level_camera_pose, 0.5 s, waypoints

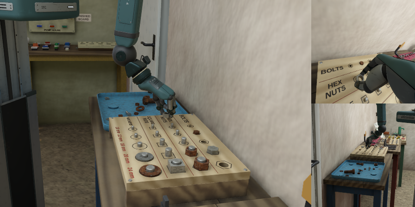R 54 360 972, 21 94 28, 80 0 -60, 10, tips 16 28 124, 15 62 126, 7 44 64. Base. Camera 486, 1 32 95, 100 -5 0
R513590493521594528580500440010t500500500i500500500m500500500 B500500500

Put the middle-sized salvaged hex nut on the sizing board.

R523590467526594523568499427000t500508499i501492498m500501500
